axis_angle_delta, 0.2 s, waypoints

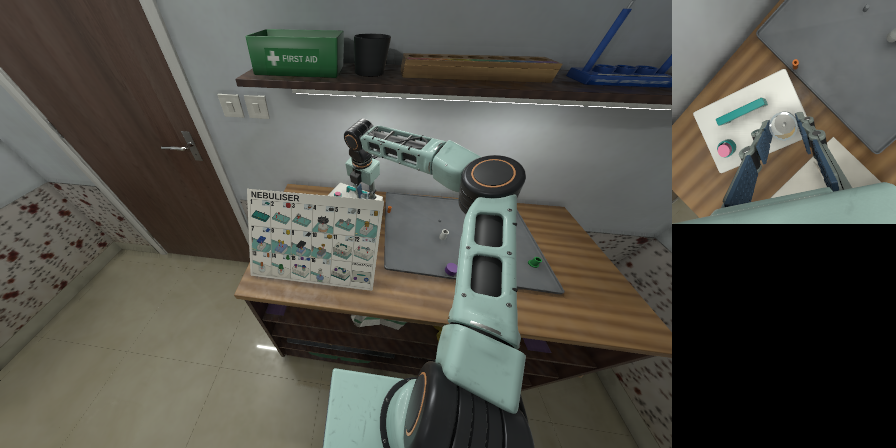R 678 122 143, 23 -14 -96, -53 -85 0, 41. Base. Camera 0 146 689, 69 9 -72, 13 -99 0

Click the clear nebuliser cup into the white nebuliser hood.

position: 0.0 0.0 0.3; rotation: -1.00 0.08 -0.05 0.4; gripper: 5.2
base: 0.0 0.0 0.0
